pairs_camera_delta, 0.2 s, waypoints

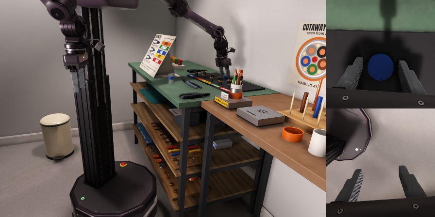R -303 -80 822, -2 94 35, 4 35 -94, 58. L 412 -219 1494, 26 87 43, 33 34 -88, 56. Base. Camera 1187, 2 -94 -35

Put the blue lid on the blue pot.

R: position x=+0 y=+0 z=+0 | L: position x=-1 y=+0 z=+0 rotation rx=+0.3 ry=+0.1 rz=-0.2 grip=-40 | base forward=+0 left=+0 turn_left=+0.0
